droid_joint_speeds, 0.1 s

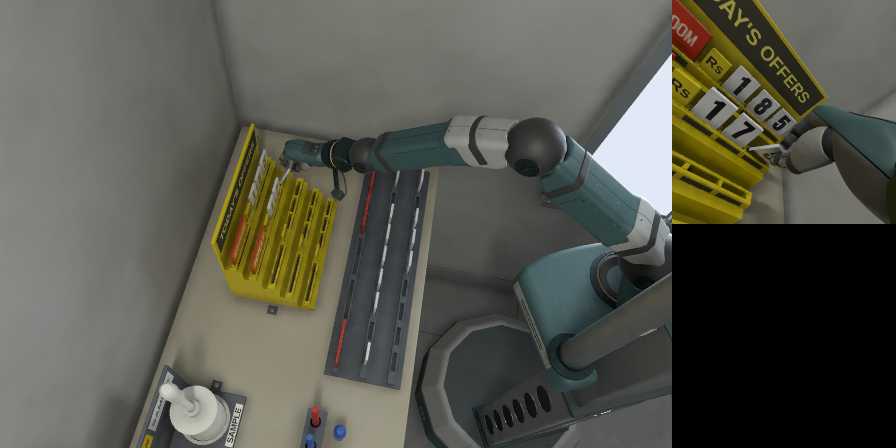R joints -52 53 79 -12 -6, 523 612 168, 29 27 -92, 50 77 39, 0, tips 16 40 125, 17 56 125, 7 45 62. Torso joints 703. Base. Camera -200 691 1245, 45 -13 -88, -22 -98 3

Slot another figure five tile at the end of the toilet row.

[0.00, 0.13, -0.52, 0.89, 0.03, 1.00, 0.000, 0.000, 0.000, 0.000, 0.000, 0.000, 0.000, 0.000, 0.000, 0.000, 0.000, 0.000, 0.00]
